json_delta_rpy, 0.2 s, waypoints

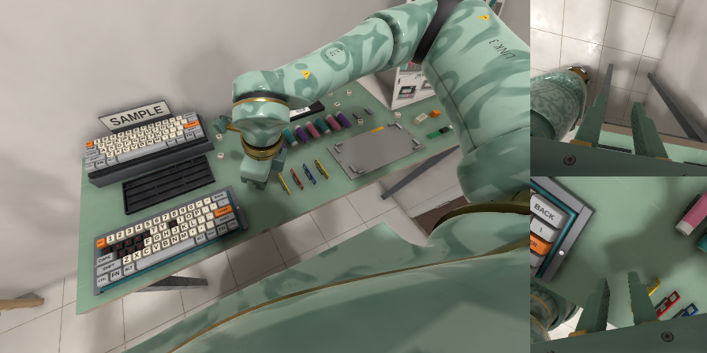R 374 -105 57, 0 1 -100, 77 -64 0, 23. L 340 452 121, 0 0 -100, 100 1 0, 30. Base. Head -24 60. Camera 178 -26 440, 46 -20 -87, -40 -92 0

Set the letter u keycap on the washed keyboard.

{"right": {"position": {"x": 9.2, "y": -59.3, "z": -0.4}, "rotation": {"roll": -0.6, "pitch": -0.4, "yaw": -28.5}}, "left": {"position": {"x": -0.1, "y": -0.1, "z": 0.1}, "rotation": {"roll": 0.1, "pitch": 0.0, "yaw": 0.0}}, "head": {"pan": 0.0, "tilt": -0.1}}
